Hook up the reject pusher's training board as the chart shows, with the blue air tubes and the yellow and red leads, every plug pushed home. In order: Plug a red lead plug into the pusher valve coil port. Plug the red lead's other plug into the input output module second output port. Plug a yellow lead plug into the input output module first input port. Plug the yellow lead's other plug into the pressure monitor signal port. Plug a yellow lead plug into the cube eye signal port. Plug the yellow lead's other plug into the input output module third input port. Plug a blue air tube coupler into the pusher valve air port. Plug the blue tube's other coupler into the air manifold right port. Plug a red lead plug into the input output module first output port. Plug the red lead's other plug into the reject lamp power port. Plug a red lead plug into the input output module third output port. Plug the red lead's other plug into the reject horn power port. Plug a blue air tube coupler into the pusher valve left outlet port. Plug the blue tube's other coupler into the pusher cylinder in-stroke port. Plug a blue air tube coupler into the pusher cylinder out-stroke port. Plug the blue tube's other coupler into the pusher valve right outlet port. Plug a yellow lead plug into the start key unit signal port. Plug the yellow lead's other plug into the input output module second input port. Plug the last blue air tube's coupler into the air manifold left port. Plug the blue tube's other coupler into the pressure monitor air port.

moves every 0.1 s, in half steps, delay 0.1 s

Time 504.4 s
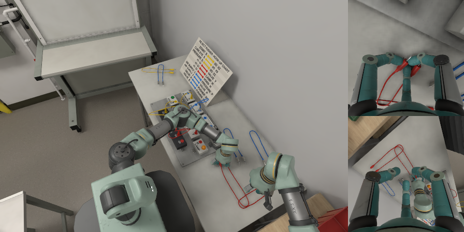C555 R579697299500600500422500562030t500477647i520512647m480512646e579651230 L568765351500600500522500598011t500513630i513492631m490496630e508698388

hold
L498494498
L498488498i492507495m507499498
L498478498
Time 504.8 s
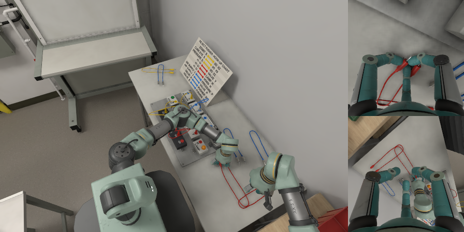C555 R579697299500600500422500562030t500477647i520512647m480512646e579651230 L568765351500600500522500598011t500513630i513492631m490496630e508698388

L498468500t500498499i494506496m504497499
L498452500m503497499
R500498500502504502500 L498436498i493505495
R507504507508520513500 L501416496500496498500t500498499
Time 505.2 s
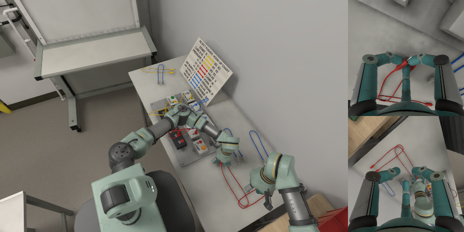C555 R579697299500600500422500562030t500477647i520512647m480512646e579651230 L568760351500600500522500598011t500514631i514493632m490495630e508696388

R517512517515538526500 L503406491497492494500
R525520526519556539500 L507416491494484491500
R528526532520566547500 L506436489490478488500
R528530536519568554500 L506458489485472484500
